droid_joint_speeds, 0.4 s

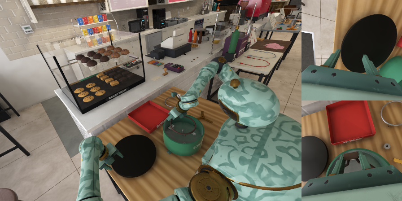R joints 136 21 -106 125 -127 92 -102, 482 -46 142, 53 1 -85, 1 -100 -1, 39. L joints 100 67 -80 95 137 -104 61, 533 345 68, 0 -31 -95, 0 -95 31, 69. Torso joints 195. Base. Camera 90 442 730, 61 -52 -59, -69 -72 -8

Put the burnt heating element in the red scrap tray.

[-0.07, 0.07, -0.05, -0.61, 0.16, -0.29, -0.69, 0.73, 0.00, 0.00, 0.00, 0.00, 0.00, 0.00, 0.00, 0.38, 0.000, 0.000, 0.000, 0.000]
